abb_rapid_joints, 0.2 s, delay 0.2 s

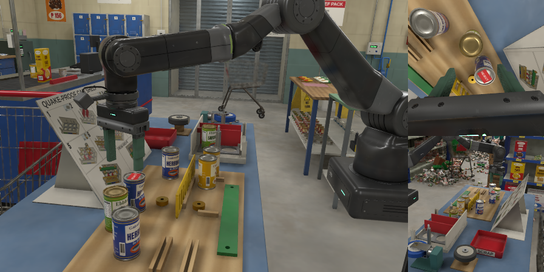R joints -28 63 35 0 82 -34, 721 272 155, 0 -1 -100, 88 -48 0, 75. Torso joints 503. Base. Camera 487 913 419, 9 -95 -29, -99 -11 4
MoveAbsJ [-27.7,63.2,35.3,-0.3,81.8,-33.8], vmax, fine, tool0;
g_MoveTo 74.9;
Set_torso [503.4];
Set_base [0.0,0.0,0.0];

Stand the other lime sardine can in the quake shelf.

MoveAbsJ [-29.6,68.0,28.8,-0.2,83.2,-31.9], vmax, fine, tool0;
Set_base [-0.1,-0.2,0.0];
